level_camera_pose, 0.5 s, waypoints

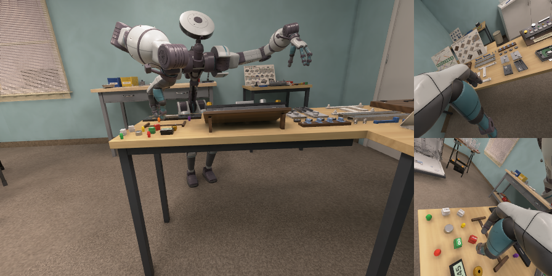R -211 143 784, -3 100 4, -65 -5 76, 15, tips 21 33 153, 23 83 155, 9 55 93. L 600 -50 1321, 0 100 0, -30 0 95, 119, tips 22 14 152, 30 -130 154, 6 -130 154. Base. Camera 969, -2 31 95, 100 5 0
R447536446497600504435495576015t500500500i500500500m500500500 L650487580500600500470500595119t500500500i500500500m500500500 B500500500

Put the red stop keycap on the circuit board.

R444544445497600504436495576015m500499500
